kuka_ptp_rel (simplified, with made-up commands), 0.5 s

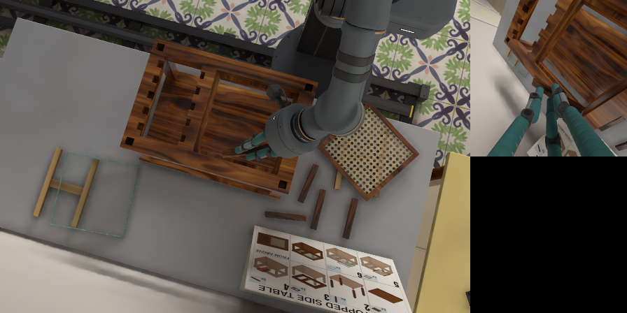R joints 34 -40 15 115 -58 56 -61, 564 -199 341, 22 -49 -84, -96 6 -28, 21. Torso joints 790. Base. Camera 735 -178 1350, -15 -4 -99, -27 96 0

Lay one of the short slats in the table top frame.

PTP_REL {A1 5.62, A2 12.78, A3 9.80, A4 -15.73, A5 3.89, A6 2.61, A7 -11.66}
GRIP(0.0)
